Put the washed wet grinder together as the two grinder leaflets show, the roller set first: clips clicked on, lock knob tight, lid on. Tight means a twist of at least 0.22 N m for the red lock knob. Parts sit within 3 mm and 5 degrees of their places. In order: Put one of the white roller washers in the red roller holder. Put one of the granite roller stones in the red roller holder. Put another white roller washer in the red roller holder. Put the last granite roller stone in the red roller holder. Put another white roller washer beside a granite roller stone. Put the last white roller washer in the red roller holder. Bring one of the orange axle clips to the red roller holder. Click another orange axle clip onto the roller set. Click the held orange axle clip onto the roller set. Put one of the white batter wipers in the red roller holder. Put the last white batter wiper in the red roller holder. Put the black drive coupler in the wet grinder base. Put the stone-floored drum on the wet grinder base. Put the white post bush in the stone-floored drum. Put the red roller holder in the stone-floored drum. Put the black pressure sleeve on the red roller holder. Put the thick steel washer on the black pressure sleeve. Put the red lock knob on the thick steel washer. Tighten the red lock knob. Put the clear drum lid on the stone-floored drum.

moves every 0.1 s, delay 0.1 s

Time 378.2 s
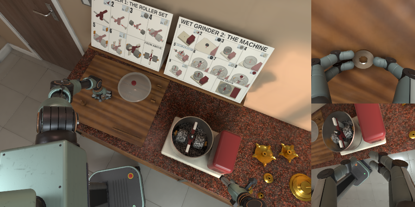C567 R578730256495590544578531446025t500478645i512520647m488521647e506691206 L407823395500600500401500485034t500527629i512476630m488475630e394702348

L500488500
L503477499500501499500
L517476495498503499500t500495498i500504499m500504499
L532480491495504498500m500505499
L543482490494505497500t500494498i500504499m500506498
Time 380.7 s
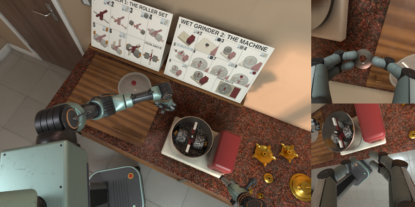C567 R578730256495590543578531446025t500478645i512520647m488521647e506692206 L517786362504600499403504526030t500526630i512481630m488475631e438716336

L534466482499503501500
L535468477498503501500
L534474472498503502500
L535478466498503502500
L533482462499503501500
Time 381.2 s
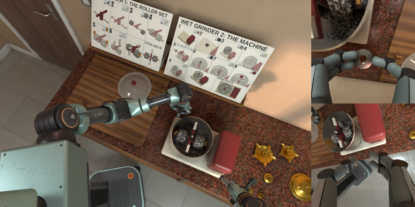C567 R578730256495590543578531446025t500478645i512520647m488521647e505692206 L537771351501600497405502531030t500526630i512481630m488475631e458713329

L529487458500503501500
L524492457501503501500
L519494458502503500500
L514495464503502499500
L509497473502502499500
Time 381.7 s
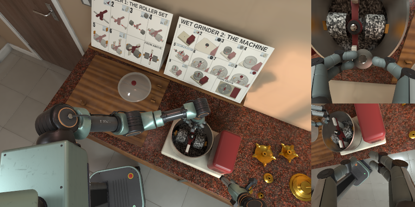C567 R578730256495590544578531446025t500478645i512520647m488521647e505692206 L551766330500600498407500536030t500526630i512481630m488475631e473709313

L506498480
L503499490501501500500
L500499497
hold
hold
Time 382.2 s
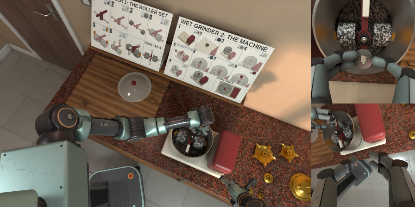C567 R578730256495590544578531446025t500478645i512520647m488521647e505692206 L554765322500600500408500538030t500526630i512481630m488475631e475708307

hold
L498499498
L497500496499499500500
L496501495
L496501495499500500500
L497501495
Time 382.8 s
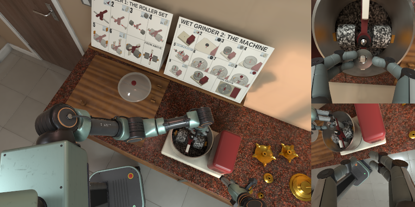C567 R578730256495590544578531446025t500478645i512520647m488521647e505692206 L553766321500600499407500538030t500526630i512481630m488475631e475709306

L497502495499500500500
L496502495
L496501494499500500500
L496501494
L497501495499500500500
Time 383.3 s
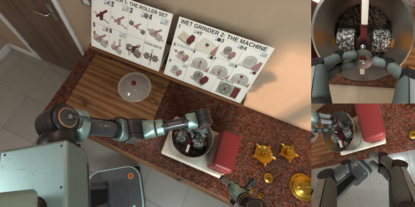C567 R578730256495590544578531446025t500478645i512520647m488521647e505692206 L552767318500600498407500538030t500526630i512481630m488475631e473710305

L497501495
L497501495499500500500
L497502495
L497502496
L497503497
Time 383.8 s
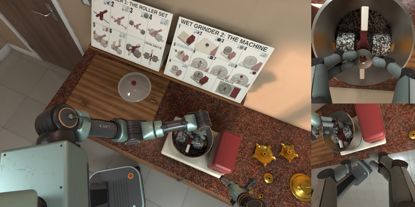C567 R578730256495590544578531446025t500478645i512520647m488521647e505692206 L551769315499600496407501538030t500526630i512481630m488475631e472711304

L498504499
L498505500
L499504500499500500500
L499504499
L499504499
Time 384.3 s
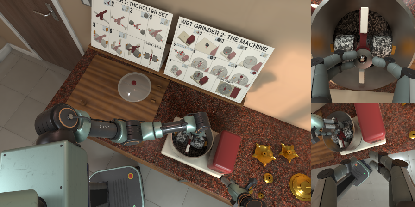C567 R578730256495590544578531446025t500478645i512520647m488521647e505692206 L551772315499600495407501538030t500526630i512481630m488475631e472711304

L498504499
L498504500
L499505500t500497498
L498505500t500498498i500501499m500504499
Lt500498499i500501500
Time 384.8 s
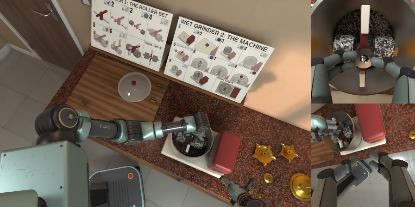C567 R578730256495590544578531446025t500478645i512520647m488521647e505692206 L551775315500600495407502538025t500522629i512482630m488478630e472711304

Lt500498500i500502500m500505499
Lt500498500
L496502500t500497500i500502500m500506499
L499499500500500500500m500506498
Lt500497500i500503500m500508498
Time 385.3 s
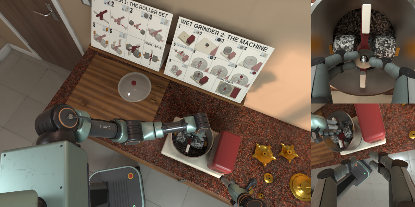C567 R578730256495590544578531446025t500478645i512520647m488521647e505692206 L551775315500600495407502538020t500519627i512484629m488479630e472711304

Lt500497499
Lt500497499i500503500m500507498
Lm500507498
Lt500502501i500498501m500503499
Lt500510502i500489502m500495500
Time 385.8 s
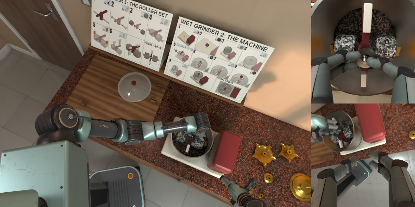C567 R578730256495590544578531446025t500478645i512520647m488521647e505692206 L552775315500600495407502538013t500515627i512488628m488482630e473711304

Lt500515502i500484502m500488500
Lt500515502i500483501m500487500
Lt500511502i500487501m500490500
Lt500509502i500494500m500495500
Lt500503501m500499500
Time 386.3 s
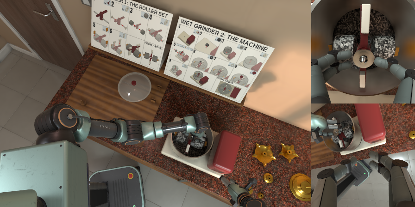C567 R577730256495590544578531446025t500478645i512520647m488521647e505692207 L551775315500600495407502538045t500531629i512470630m488470630e473711304

L499498499t500499500
L497492499
L496486499500500501500
L496480499
L498477500
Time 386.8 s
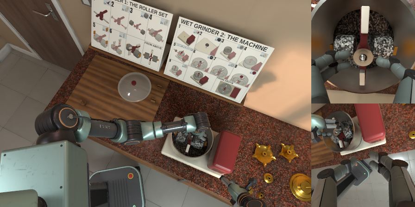C567 R578730256495590544578531446025t500478645i512520647m488521647e505692206 L551772315499600495407501538048t500533630i512468630m488468630e472711304

L499479500
L499483500
L499490499
hold
hold
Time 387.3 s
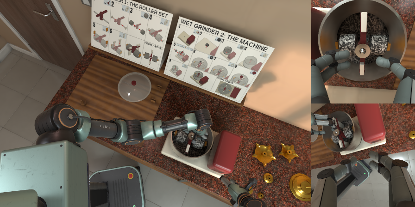C567 R578730256495590544578531446025t500478645i512520647m488521647e505692206 L551763315499600495407501538048t500533630i512468630m488468630e472711304

hold
Lt500501500i500499501m500499501
Lt500507508i500492508m500492508
Lt500517514i500477515m500477515
Lt500530515i500467514m500466514
Lt500529508i500473508m500472508
Lt500521502
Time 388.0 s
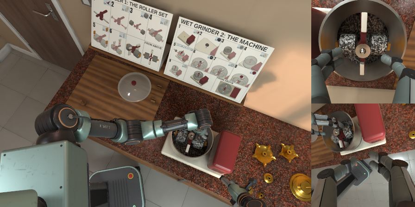C567 R578730256495590544578531446025t500478645i512520647m488521647e505692206 L551763315499600495407501538090t500551644i512445645m488445645e473711304

Lt500513499i500491500m500492500
hold
hold
L493496508500498500500t500493500i500507500m500507500
L486493518500497500500t500488500i500512500m500512500
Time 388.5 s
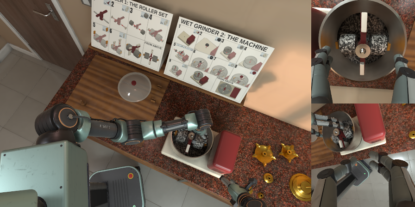C567 R578730256495590544578531446025t500478645i512520647m488521647e505692206 L551763315499600495407501538126t500575646i512426647m488426647e473711304

L480492527499497501500t500489499i500510499m500510499
L477492532499496502500t500491499i500510499m500510499
L473493536499495503500t500493499i500510499m500511499
L469495538498495503500t500494500i500512500m500512500
L467497538498495504500t500494500i500512500m500512500
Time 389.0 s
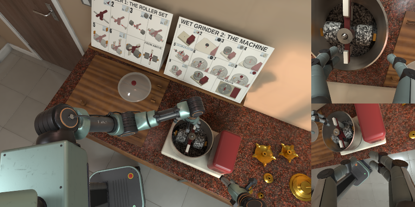C567 R578730256495590544578531446025t500478645i512520647m488521647e505692206 L540760330497600494405499531099t500559646i512443647m488443646e465714316

L466499536499496504500t500494500i500513500m500513500
L465499535500496504500t500493500i500512500m500512500
L465500533502496503500t500492500i500511500m500510500
L464503532503496502500t500491500i500505500m500505500
L464506531504496501500t500491500i500504500m500503500
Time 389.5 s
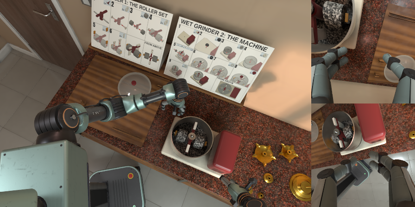C567 R578730256495590544578531446025t500478645i512520647m488521647e505692206 L523759348491599492403493524074t500551646i512460646m488460646e450714334

L464511530505497500500t500491500m500502500
L465517529505497499500t500501500i500503500m500503500
L468524528506497497500t500497500i500505500m500505500
L473529525506498496500t500499500i500501500m500501500
L476532523506498495500t500493500i500502500m500502500
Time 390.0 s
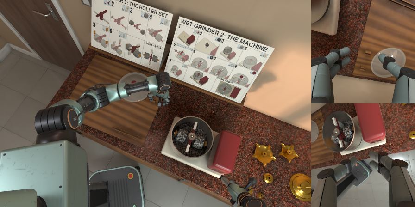C567 R577730256495590544578531446025t500478645i512520647m488521647e506692206 L503768367492600501402492516058t500542646i512466647m488466647e430710346

L478534522506498495500t500497500i500498500m500498500
L481532519505498495500t500497500
L485527514505498496500
L488520510504499497500
L492514506503499497500
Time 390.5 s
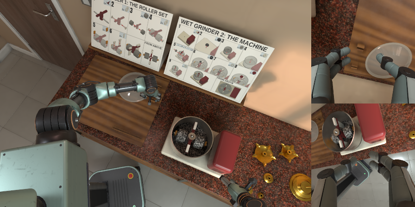C567 R578730256495590544578531446025t500478645i512520647m488521647e506692206 L492786379500599510401499512054t500536646i512466647m488466647e418709348

L496506503
L498500500
hold
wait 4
L500498498
hold
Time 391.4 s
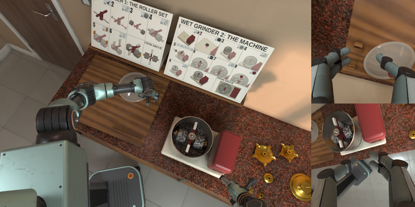C567 R578730256495590543578531446025t500478645i512520647m488521647e506692206 L490790381503599513401501511054t500536646i512465647m488465647e416709347

hold
hold
B500500504
B499500515
B499499531
B498498547
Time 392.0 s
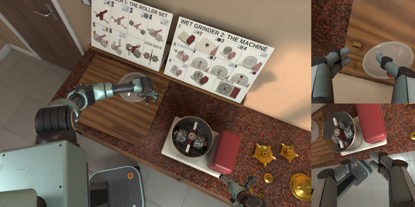C567 R577730259494590544579531447025t500478645i512520647m488521647e506692208 L487790382502599513400501509054t500536646i512465647m488465647e414709347

B497498558
B497499564
B497499567
B497498565
B497498558
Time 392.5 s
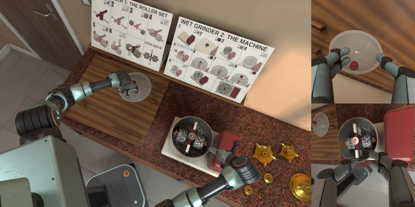C567 R566730292485590541589531466025t500478645i512520647m488521647e508692227 L452790393500599513401501487054t500536646i512465647m488465647e388709343

B498498547
B499499531
B500500516
B500500509
B500500518
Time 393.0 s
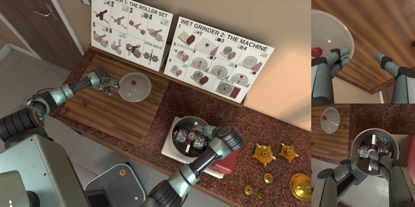C567 R555730314479590538593530480025t500478645i512520647m488521647e508692240 L427790396498599513404502472054t500536646i512465647m488465647e371709336

B499500534
B499500549
B499501559
B499501566
B499501566
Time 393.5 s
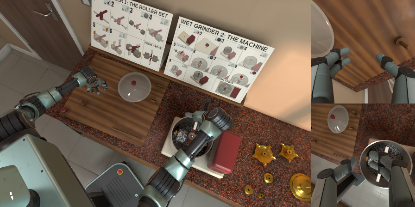C567 R542730333473590535595531493025t500478645i512520647m488521647e505692254 L403790395496599513409501458054t500536646i512465647m488465647e356709329

R501499498 B499500563
B499500555
B499500545
B499500529
B500500513
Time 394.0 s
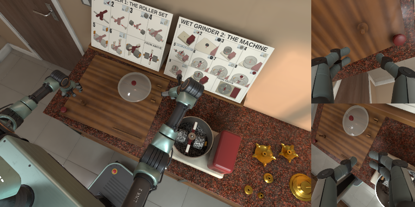C567 R515730359466590528594531514025t500478645i512520647m488521647e498692273 L366790389493599511421501439054t500536646i512465647m488465647e336709313

hold
hold
hold
hold
hold
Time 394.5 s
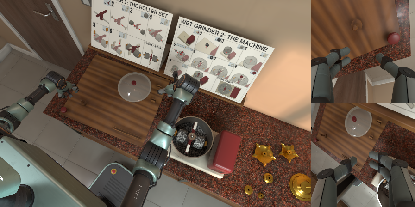C567 R513730361466590527594531517025t500478645i512520647m488521647e497692275 L363790388493599511422501437054t500536646i512465647m488465647e334710312

L492502491499500499500
R500499498 L483506483497500498500
L476509477496500497500
L472511473496500497500
L471511473496501497500
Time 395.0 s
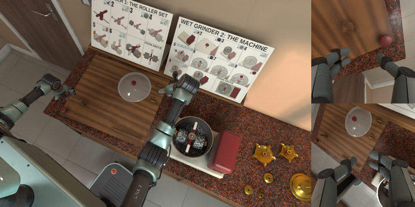C567 R513730361466590527594531517025t500478645i512520647m488521647e497692275 L356793382495600507422501437054t500536646i512465647m488465647e328706309

L474510475496501497500
L479508480496500498500
L487505486497500499500
L494502492
L498499497
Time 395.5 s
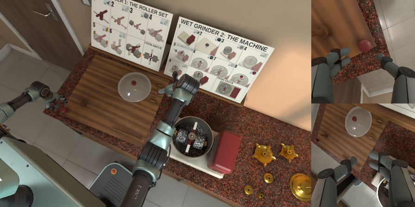C567 R512730361466590527594531517025t500478645i512520647m488521647e497691275 L344798370500600500422500438054t500536646i512465647m488465647e319699306

hold
hold
L500507499
L500516499
L501520498
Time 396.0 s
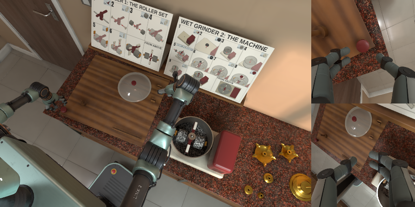C567 R513730361466590527594531517025t500478645i512520647m488521647e497691275 L343800370500600500421500438054t500536646i512465647m488465647e319700305

L501521499
L501520499
L501520499
L500517499
L500512498
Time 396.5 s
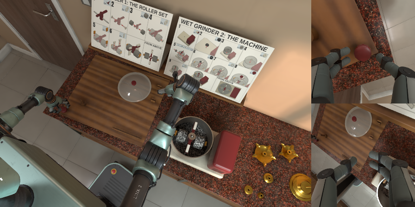C567 R513730361466590527594531517025t500478645i512520647m488521647e497691275 L344812370500600500422500438054t500536646i512465647m488465647e329709305

L500506498
hold
hold
L500498499
Lt500496500i500504500m500504500
Lt500495500i500505500m500505500
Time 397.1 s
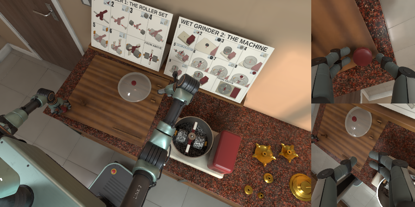C567 R513730361466590527594531517025t500478645i512520647m488521647e497692275 L344815370500600500422500438053t500536646i512465647m488465647e332711305

Lt500495500i500505500m500505500
Lt500494500i500505500m500505500
Lt500494500i500505500m500505500
Lt500494500i500505500m500505500
Lt500494500i500505500m500505500
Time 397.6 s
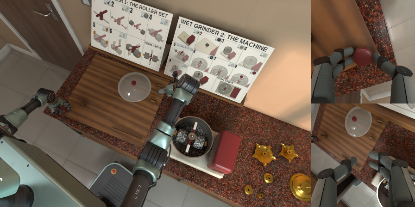C567 R513730361466590527594531517025t500478645i512520647m488521647e497692275 L344815370500600500422500438037t500527646i512473647m488473647e332711305

Lt500499500i500505500m500500499
Lt500494498i500504499m500504499
Lt500484494i500511497m500512497
Lt500480492i500513495m500515496
Lt500481493i500514495
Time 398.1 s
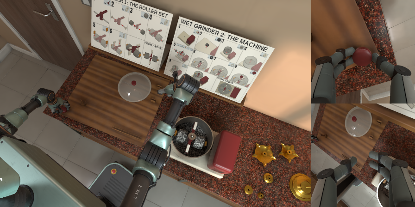C567 R513730361466590527594531517025t500478645i512520647m488521647e497691275 L344815370500600500422500438033t500525645i512475647m488474646e332711305

Lm500515496
Li500514496
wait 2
L500487499
L503477498500498500500
L513478497498490501500
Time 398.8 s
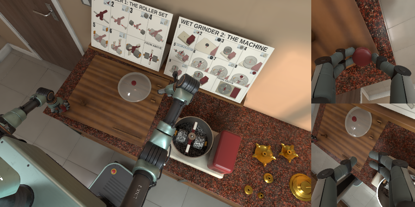C567 R513730361466590527594531517025t500478645i512520647m488521647e497692275 L344812370500600500422500438032t500524645i512475646m488474646e330710305

L524485494495481502500
L532489493493475503500
L534490492493473504500
L535490491494473505500
L536488491496472506500
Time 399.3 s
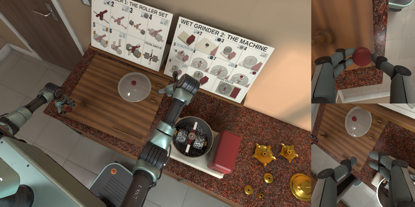C567 R513730361466590527594531517025t500478645i512520647m488521647e497691275 L358805366496599489453489413032t500524645i512475646m488474646e333712306

L536486493497472505500t500481493i500515495m500516495
L539483496498471505500
L540482499499472505500t500478492i500517495m500518495
L543481502500472504500
L543479504500472504500t500476491i500519494m500520494
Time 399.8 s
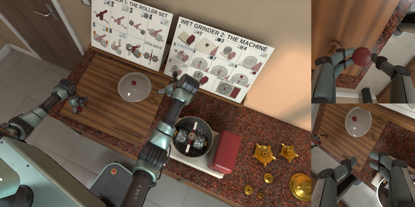C567 R513730361466590527594531517025t500478645i512520647m488521647e497692275 L380797365495598482505483402032t500524645i512475646m488474646e346718307

L543478506501471504500
L545476508501471503500t500476490m500521493
L544476508501472503500t500475490i500520493
L544476508502472503500
L546475509502471502500
